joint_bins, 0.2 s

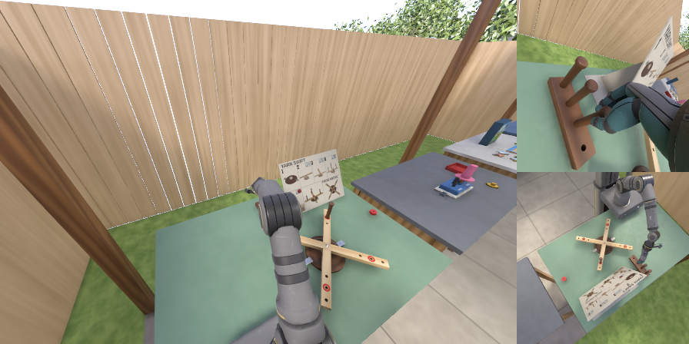R joints 12 39 -5 83 -39 36 72, 577 -214 108, 0 0 -100, 50 -87 0, 11, tips 13 28 104, 18 51 105, 3 52 105. Torso joints 534. Base. Camera 20 120 727, 75 -36 -55, -44 -90 0

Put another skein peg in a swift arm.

130 117 129 135 130 130 124 0 128 126 129 128 128 128 128 128 128 128 128 128 128
